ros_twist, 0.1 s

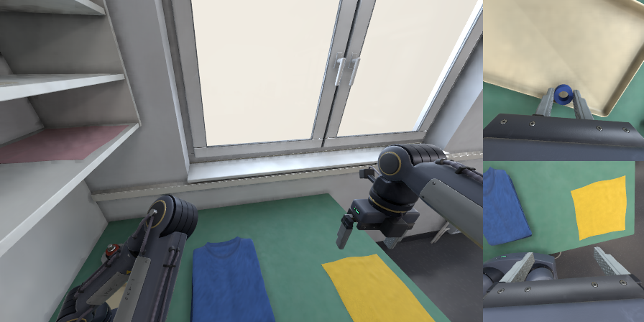R 325 -305 392, 0 0 -100, 0 -100 0, 110. L 256 384 40, 0 0 -100, 30 -95 0, 34. Base. Camera 63 -1 769, 87 -1 -49, -1 -100 0

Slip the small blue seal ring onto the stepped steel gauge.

right_twist: {linear: {x: 0.000, y: 0.000, z: 0.000}, angular: {x: 0.00, y: 0.00, z: 0.00}}
right_gripper: {position: 0.110}
left_twist: {linear: {x: 0.099, y: 0.066, z: 0.160}, angular: {x: 0.01, y: -0.01, z: 0.60}}
left_gripper: {position: 0.032}
cmd_vel: {linear: {x: 0.000, y: 0.000}, angular: {z: 0.00}}
